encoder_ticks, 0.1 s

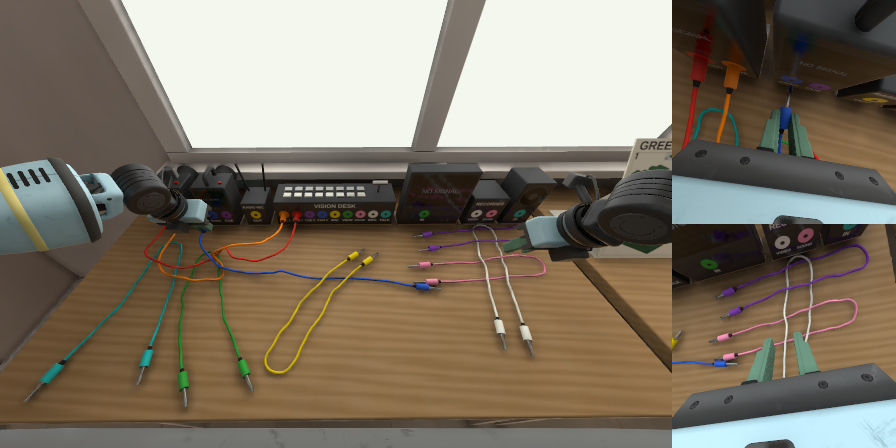R joints 121 79 -98 121 72 -69 46, 489 -384 126, 42 1 -91, 1 -100 -1, 27. L joints 123 55 -113 94 75 -54 46, 612 357 60, 41 0 -91, 1 -100 0, 13. Torso joints 414. Base. Head 0 46. Camera 191 0 502, 70 0 -72, 0 -100 0
3427,2943,933,3429,2869,1266,2568,27,3444,2677,764,3114,2898,1432,2572,13,414,0,0,2048,2048,2568

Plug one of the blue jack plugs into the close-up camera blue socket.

3424,2943,931,3428,2867,1269,2569,27,3448,2657,748,3081,2924,1445,2548,0,416,0,0,2048,2048,2567
